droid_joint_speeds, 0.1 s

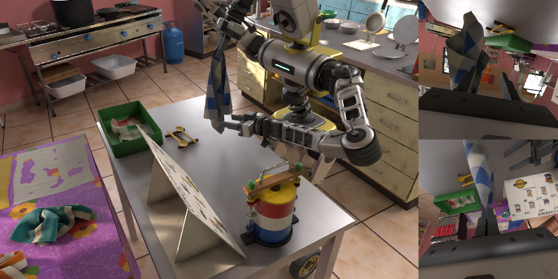R joints 143 44 -86 129 -65 96 -92, 307 -137 382, 52 -2 -86, 4 100 0, 2. L joints 78 51 -111 136 140 20 -74, 330 -28 161, 33 -93 -17, 94 33 0, 53. Torso joints 426. Base. Camera 920 800 757, -43 -71 -56, -85 53 -4

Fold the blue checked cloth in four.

[0.00, 0.01, 0.00, 0.00, 0.00, 0.00, 0.00, 0.99, 0.19, -0.60, -0.14, -0.13, 0.40, 0.57, -0.15, 0.55, -0.001, 0.000, 0.000, 0.00]
